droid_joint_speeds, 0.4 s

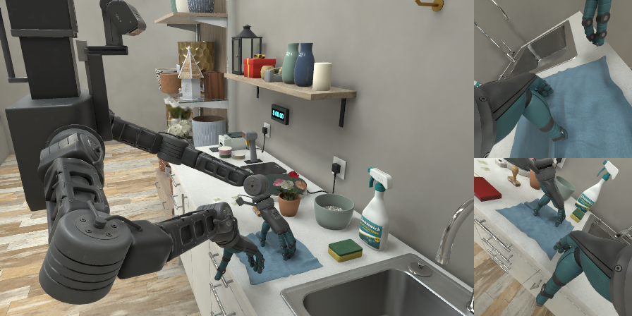R joints 24 86 -50 131 51 -46 45, 403 -302 980, -12 5 -99, 97 22 -11, 96, tips 15 -12 123, 21 106 124, 4 106 125, -13 107 122. L joints 65 -7 -82 44 82 -44 -24, 584 -179 925, -4 -3 -100, -38 92 -2, 88, tips 16 2 124, 21 -101 125, 4 -102 125, -13 -102 122. Torso joints 456. Base. Camera 134 -1006 1571, 34 88 -33, 93 -36 0

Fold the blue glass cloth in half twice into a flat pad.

[0.09, -0.31, 0.01, -0.02, -0.04, -0.31, -0.21, 0.00, 0.000, 0.000, 0.000, 0.000, 0.000, 0.000, 0.000, 0.000, 0.000, 0.000, 0.000, 0.000, 0.13, 0.17, -0.03, 0.31, -0.19, -0.08, 0.51, 0.45, -0.002, -0.016, -0.003, 0.000, 0.043, 0.000, 0.000, 0.036, 0.000, 0.000, 0.033, 0.000, 0.000, 0.000, 0.000, 0.000]
